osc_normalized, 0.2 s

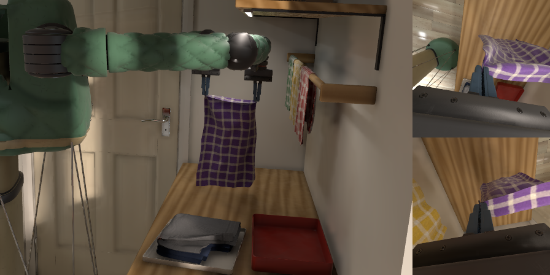R 830 260 1226, -1 -1 -100, -96 27 0, 2. L 627 315 1240, 0 0 -100, 96 -27 0, 2. Base. Camera 251 -1641 1529, 19 95 -23, 98 -18 5

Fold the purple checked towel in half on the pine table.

[0.022, 0.069, -0.031, 0.000, 0.000, 0.000, 1.00, 0.022, 0.068, -0.029, 0.000, 0.000, 0.000, 1.00, 0.000, 0.000, -0.001]
